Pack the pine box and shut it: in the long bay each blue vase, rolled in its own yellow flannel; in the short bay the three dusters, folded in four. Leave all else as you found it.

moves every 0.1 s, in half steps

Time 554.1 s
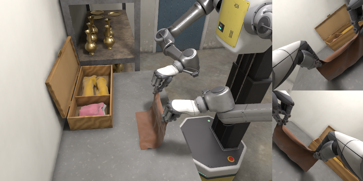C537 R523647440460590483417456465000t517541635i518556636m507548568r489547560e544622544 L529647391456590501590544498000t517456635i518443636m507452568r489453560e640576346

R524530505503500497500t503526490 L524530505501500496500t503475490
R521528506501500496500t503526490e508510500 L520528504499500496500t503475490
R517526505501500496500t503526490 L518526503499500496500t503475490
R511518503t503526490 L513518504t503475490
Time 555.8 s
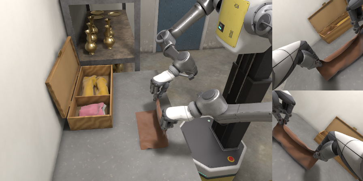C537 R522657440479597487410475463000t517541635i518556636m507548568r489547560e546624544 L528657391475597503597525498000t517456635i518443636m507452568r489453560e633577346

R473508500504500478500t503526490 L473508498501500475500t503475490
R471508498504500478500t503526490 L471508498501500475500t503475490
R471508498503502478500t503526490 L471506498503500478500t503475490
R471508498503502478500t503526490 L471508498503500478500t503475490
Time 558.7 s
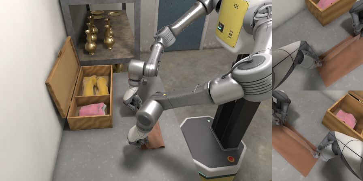C537 R502676438549587494416545469000t517542635i518556636m507548568r489547560e542613528 L508676388545587518589455499000t517455635i518442636m507452568r489453560e581571361

Rt503526490 Lt503475490
Rt503526490 Lt503475490
Rt502519493i503483493m500500502r500499502 Lt502483493i503517493m500500502r500501501
Rt500501497i500505500m500499506r500498506 Lt499501497i500499498m500503504r500503506
Rt498486499i499517500m500497509r500498507 Lt498516499i499484501m500501510r500501507
Rt497482499i498522500m500498509r500499506 Lt497521499i499481499m500501510r500502509
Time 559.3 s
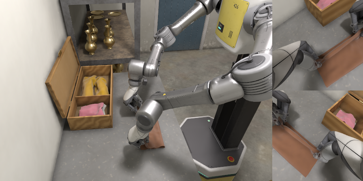C537 R502676438549587495416545469000t517541634i518560636m507547573r489545565e542613528 L508676388545587518589454499000t517458634i517439635m507454572r489455565e581571361

Rt497482500i498518499m500500507r500499506 Lt497520500i499481500
Rt499492500i499508499 Lt498509500i499492499
Ri500501500r500499503 Lm500500502
Lt500499500i500501500
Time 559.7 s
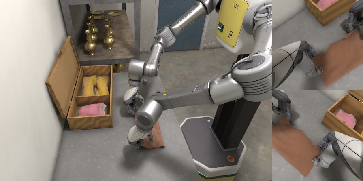C537 R502676438549587495416545469022t514524634i516578636m507547580r489543571e542613528 L508676388545587518589454499022t514476634i516422635m507454580r489456571e581571361

hold
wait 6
R499498502 L499496502
R496498501 L497496503
R491496502 L491496503
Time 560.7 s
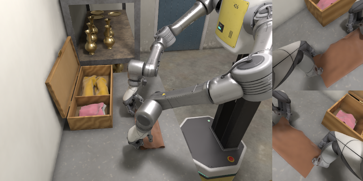C537 R501676437549587495416545469022t514524634i516577636m507547580r489543572e542613527 L507676388545587518589454499021t514475634i517423635m507454580r489456571e580571361

R489492503 L487494502
R488488505 L484490499
R488484505499500502500e492482493 L487484496499500502500
R493474508500500508500 L494474494498504506500
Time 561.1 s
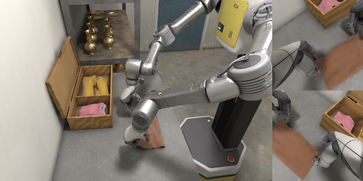C537 R498674438548588494416544469022t514524634i516577636m507547580r489543572e541610526 L504674387545588518589455498021t514475634i517423635m507454580r489456571e579571362

R499464510497498516500 L498464493497508511500e509478492
R504452514497498522500 L502454492497510516500
R507446519499498525500 L502450492497512516500
R510448524499500523500 L503460489497518516500
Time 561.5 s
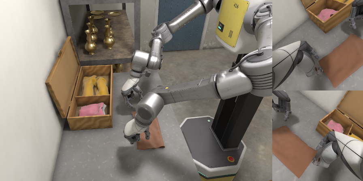C537 R498664441533594494410529468022t514524634i516577636m507547580r489543572e538611535 L503665385536593512593465491021t514475634i517423635m507454580r489456571e583565359

R512454529498500520500 L507470485498526514500
R518458537498500520500 L516478482500530513500
R523460547498502520500 L523480478500532513500
R529462557500502521500e496508561 L533482473500532515500
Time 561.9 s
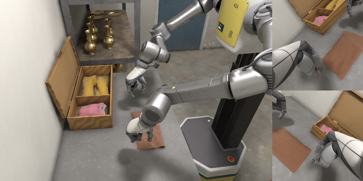C537 R501655449517598492406514468022t514524634i516577636m507547580r489543572e537613547 L506661380528596504592474470021t514475634i517423635m507454580r489456571e590562355

R535464565500502521500e497508566 L543484469498532512500
R541466573500502521500 L548486466498534512500
R543468578500502521500 L553488464500534513500
R541474577501502519500 L553490464501530511500
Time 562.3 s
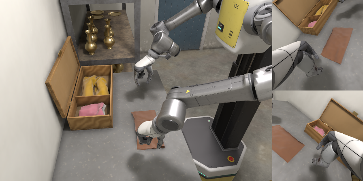C537 R508648464501600491405498470022t514524634i516577636m507547580r489543572e538616562 L516659371519598498584483449021t514475634i517423635m507454580r489456571e601560351

R539480570500502515500 L547494468500524508500
R530486553501502511500 L534496477498518506500
R519492535e502498528 L523498486499512504500
R507498517502500501500 L512498493e502494501
